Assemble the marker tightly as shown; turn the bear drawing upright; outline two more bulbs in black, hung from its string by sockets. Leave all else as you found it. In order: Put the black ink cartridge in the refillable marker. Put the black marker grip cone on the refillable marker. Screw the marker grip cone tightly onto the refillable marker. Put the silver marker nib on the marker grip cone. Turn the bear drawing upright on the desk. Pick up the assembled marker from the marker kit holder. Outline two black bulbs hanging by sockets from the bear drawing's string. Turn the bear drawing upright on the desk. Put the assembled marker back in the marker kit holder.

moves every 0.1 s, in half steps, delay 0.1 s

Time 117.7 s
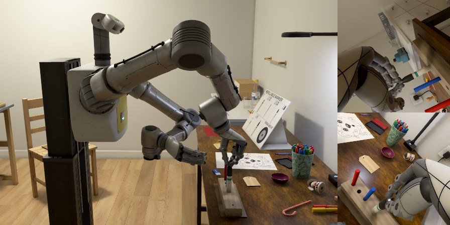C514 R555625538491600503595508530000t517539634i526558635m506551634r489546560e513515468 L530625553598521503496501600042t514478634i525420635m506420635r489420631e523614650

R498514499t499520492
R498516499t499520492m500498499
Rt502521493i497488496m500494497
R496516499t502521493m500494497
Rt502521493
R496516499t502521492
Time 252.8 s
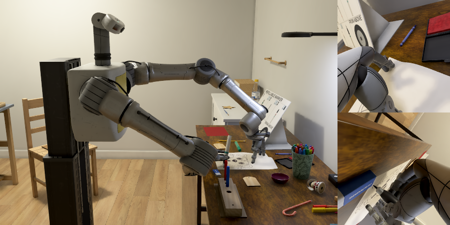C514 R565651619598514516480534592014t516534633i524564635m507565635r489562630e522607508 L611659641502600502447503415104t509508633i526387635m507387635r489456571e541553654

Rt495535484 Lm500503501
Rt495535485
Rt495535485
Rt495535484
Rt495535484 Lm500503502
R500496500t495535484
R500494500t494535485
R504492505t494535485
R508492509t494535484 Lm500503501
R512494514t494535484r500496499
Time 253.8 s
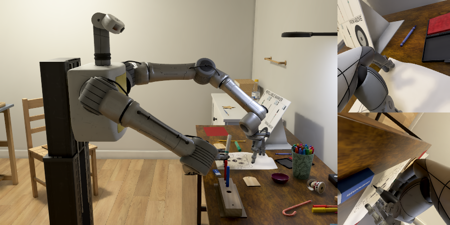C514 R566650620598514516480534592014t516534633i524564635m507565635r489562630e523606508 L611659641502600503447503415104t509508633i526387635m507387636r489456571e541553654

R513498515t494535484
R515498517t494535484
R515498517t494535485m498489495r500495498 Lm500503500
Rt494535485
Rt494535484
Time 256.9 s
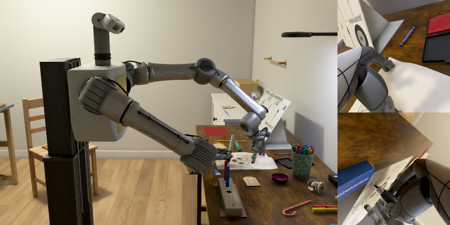C514 R570651623598514516480534592014t516535633i524564635m506565635r489562631e523607511 L611659641502600502447503415104t509508633i526387635m507387635r489456571e541553654

R495500496t492534485 Lm500502501
Rt492534485
Rt492534485
R498500503t492534485
R495500506t492534485
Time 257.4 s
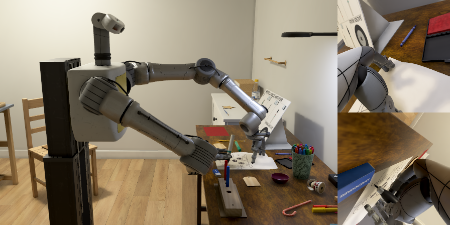C514 R569651622598514516480534592014t516535633i524564635m506565635r489562631e522607510 L611659641502600502447503415104t509508633i526387635m507387635r489456571e541553654

R495500506t492534485i499482493m501489495
R495500504t492534485 Lm500503501
R495500504t492534485i498483493
R495500504t492534485i497484494
Rt492535485
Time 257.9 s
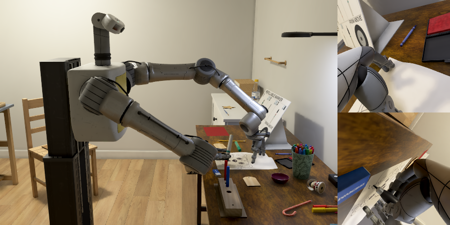C514 R568651623598514516480534592014t516534633i525564635m507565635r489562631e522607512 L611659641502600502447503415104t509508633i526387635m507387635r489456571e541553654

Rt492534484i498484493
Rt492534484
Rt492535484
Rt492535484i497485494
Rt492535484
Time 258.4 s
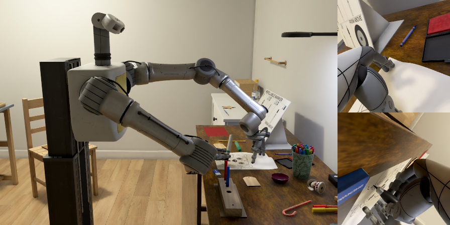C514 R568651624598514516480534592014t516534633i526563635m508565635r489562631e522607512 L611659641502600502447503415104t509508633i526387635m507387635r489456571e541553654

R502500501t492535485
R503500502t492534485
R505498504t492534485
Rt492534485
R499498502t492534485
R493500500t492534485
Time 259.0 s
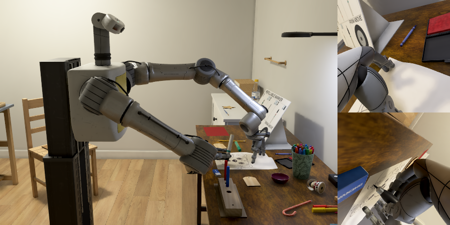C514 R569651624598514516480534592014t516534633i525564635m508565635r489562631e522607512 L611659641502600502447503415104t509508633i526387635m507387635r489456571e541553654

R491500498t492534485e502498501
R492500497t492534485
R494500495t492534485
R492500494t492534485i498484494
R493500492t493534485
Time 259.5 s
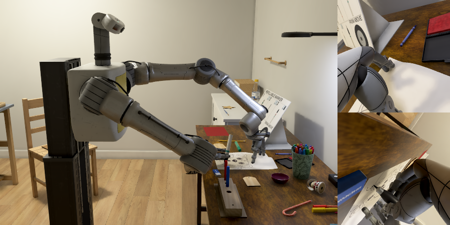C514 R567651624598514516480534592014t516534633i525564635m508565635r489562631e523607512 L611659641502600502447503415104t509508633i526387635m507387635r489456571e541553654

R493500492t493534485
R496500492t493534485i497485494
R497500490t493534485
R500500490t493534485i496486494
R500500490t493534485
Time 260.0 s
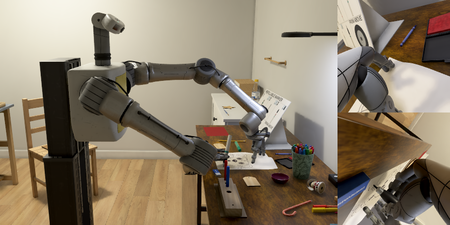C514 R566651622598514516480534592014t516534633i527563635m508565635r489562631e522607510 L611659641502600502447503415104t509508633i526387635m507387635r489456571e541553654

R499500492t493534485i497485494
R499500492t493534485i498484494
R499500492t493534485
R500500490t493534485i497485494
Rt493534485
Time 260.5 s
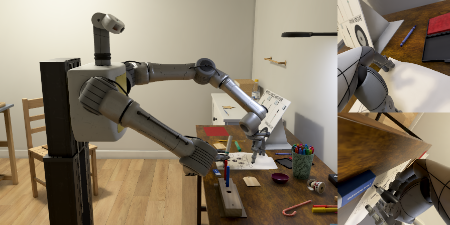C514 R566651620598514516480534592014t516534633i527563635m508565635r489562631e522607508 L611659641502600502447503415104t509508633i526387635m507387635r489456571e541553654

Rt493534485
Rt493534485
Rt493534485
Rt493534485
Rt493534485
Rt493534485
R498496499t493534485i496485494
R498490499t493534485r500494497
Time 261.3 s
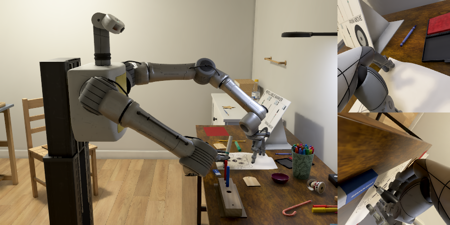C514 R566651619598514516480534592014t516534633i527563635m508565635r489562631e522607507 L611659641502600502447503415104t509508633i526387635m507387635r489456571e541553654

R500486497t493534485
R498482496t493534485i497483493r500495498
R493474492t493534485
R487460487t493534485r500496498e514472485
R483452482t493534485r500495498e515466481
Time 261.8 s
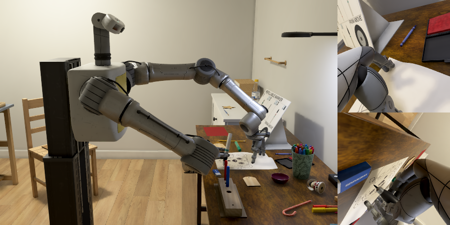C514 R565647617598514516480534592014t516534633i525564635m508565635r489562630e523605506 L611659641502600502447503415104t509508633i526387635m507387635r489456571e541553654

R485452481t493534485e513468480
R488464486t493534485r500496498
Rt493534485
Rt493534485
Rt493534485
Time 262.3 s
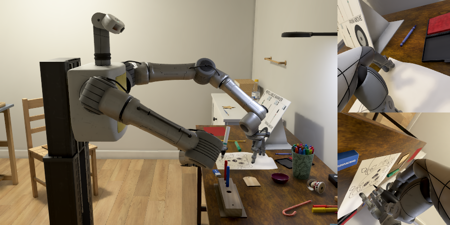C514 R562639614598514516480534592014t516534633i525564635m508565635r489562630e526599502 L611659641502600502447503415104t509508633i526387635m507387635r489456571e541553654

Rt493534485r500496499
Rt493534485
Rt493534485
R499500502t493534485
Rt493534485
Rt493534485
Rt493534485
Rt493534485
R500496497498498499500t493534485 L497506500
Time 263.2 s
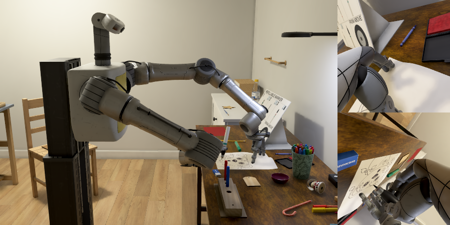C514 R562639614598514516480534592014t516534633i525564635m508565635r489562630e526599502 L611659641502600502447503415104t509508633i526387635m507387635r489456571e541553654

R497484475493492492500t493534485 L497486500
R493468447487482485500t493534485 L497464500
R491452420480474477500t493534485 L496448502501502498500t500500501m500501500
R489444403475468471500t493534485e501404397 L491448506502504497500t499503500m500498499
R488444397472466464500t493534485e490398394 L485456516502508494500t499504500
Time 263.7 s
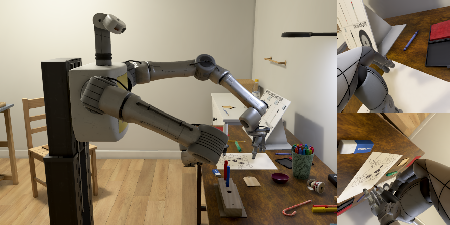C514 R561632603596505528473547584014t516534633i525564635m508565635r489562630e527590491 L611653641502600503446503416102t509507634i526387635m507390636r489456571e541548656

R491448400472468464500t493534485 L484462528503512492500
R491452403472470461500t493534485 L476458542503518490500m500499500
R492456406472470461500t493534485 L468450551505524486500e468454571
R492462408472472458500t493534485 L459440560506528482500e457450586
R493468414473474457500t493534485 L453436562506528479500e449448587
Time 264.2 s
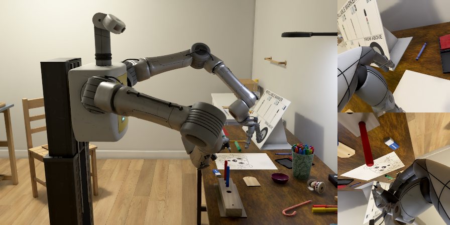C514 R558619580582485555472574561014t516534633i525564635m508565635r489562630e520568465 L605641651512599505434512426104t509510633i526387635m507387635r489456571e536535667

R495474418471476455500t493534485 L447436560507526478500e440458592
R495480421471478455500t493534485 L445440556510524477500e438470588
R496484426472480454500t493534485 L448450551511520479500
R498488430471482453500t493534485e451474455 L453458542511514479500
R498492433471484453500t493534485 L461470531509510482500
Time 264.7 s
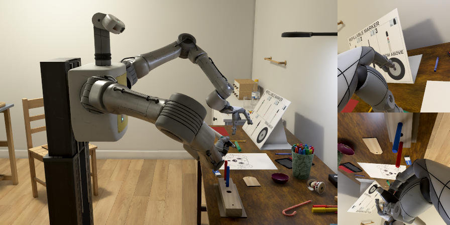C514 R555613561561473575496593537014t516534633i525564635m508565635r489562630e505558447 L594626665533594507424531443104t509510633i526387635m507387635r489456571e520523690

R499494439471486453500t493534485 L473478522505508486500
R499498442471486453500t493534485 L485488513503504492500
R499498446470488454500t493534485
R499500452470490454500t493534485
R500502454471490453500t493534485
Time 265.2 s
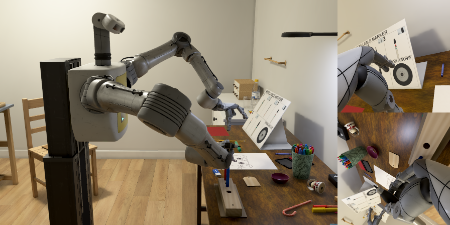C514 R555612546539474588533594513014t516534633i525564635m508565635r489562630e495551439 L589622669541591509424539448104t509510633i526387635m507387635r489456571e514522696

R500504460471492453500t493534485
R501504466471494453500t493534485
R502506471470498454500t493534485e472530484
R502506474470500454500t493534485e477532485
R503506482468500453500t493534485
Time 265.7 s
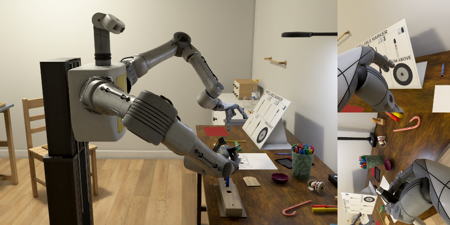C514 R555614537525486596568573493014t516534633i525564635m508565635r489562630e486554434 L589622669541591509425539448104t509510633i526387635m507387635r489456571e514522696

R504506488468502453500t493534485
R506508495468506453500t493534485
R510508500468510456500t493534485
R511506506469510461500t493534485e516526509
R507506510472512468500t493534485e523518513
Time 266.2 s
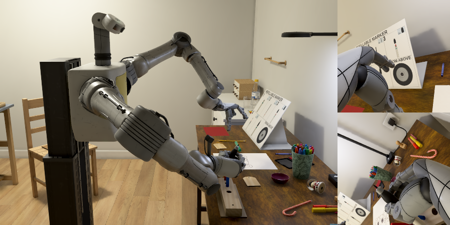C514 R557617535527505596589536474014t516534633i525564635m508565635r489562630e482563432 L589622669541591509425539448104t509510633i526387635m507387635r489456571e514522696

R506508509477510475500t493534485e525514514
R504512508482508481500t493534485
R501518506490506490500t493534485
R499526504t493534485
R498530503t493534485
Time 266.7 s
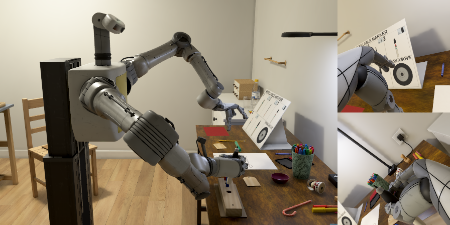C514 R559621536535515593592516463014t516534633i525564635m508565635r489562630e487567435 L589622669541591509425539448104t509510633i526387635m507387635r489456571e514522696

R499528502t493534485
R499518502t493534485
R497506500498500499500t493534485
Rt493534485
Rt493534485
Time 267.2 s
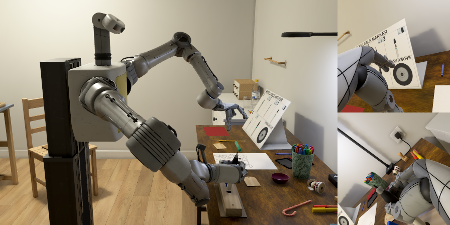C514 R559626536535515593592515463014t516534633i525564635m508565635r489562630e488571436 L589622669541591509425539448104t509510633i526387635m507387635r489456571e514522696

Rt493534485m498488494
Rt493534485
Rt493534485 L499500502
Rt493534485 L499500504
Rt493534486
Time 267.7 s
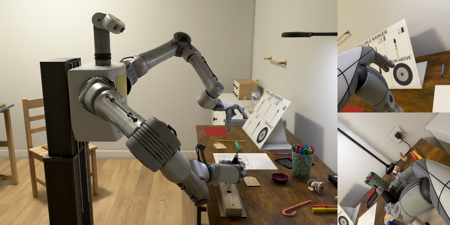C514 R559626536535515592592515463014t516534633i525564635m506565635r489562630e488571436 L589623669541591509425539448104t509510633i526387635m507387635r489456571e514522696

Rt493534486
Rt493534485
Rt493534485
R498500499t493534485
R498504499t493534485
R497508498t493534485
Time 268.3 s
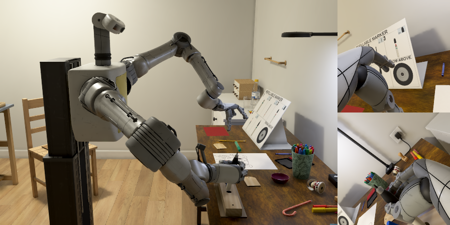C514 R559626536535515592592515463014t516535633i525564635m506565635r489562630e488571436 L589623669541591509425539448104t509510633i526387635m507387635r489456571e514522697

R497508498t493534485
R498504499t493534485
R500502500t493534485
Rt493534485
R500500500t493534485i497482493
